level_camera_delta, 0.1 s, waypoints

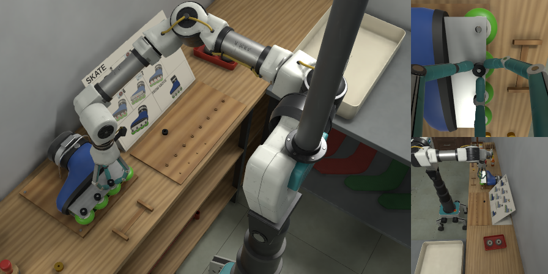R -236 1393 872, 0 100 0, 44 0 -90, 22, tips 0 -18 199, 16 5 199, -15 10 199. Base. Camera 1487, 3 80 60, 100 -4 0

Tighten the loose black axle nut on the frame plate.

R500500500500500500514t500493500i506507500m494502500 B500499500
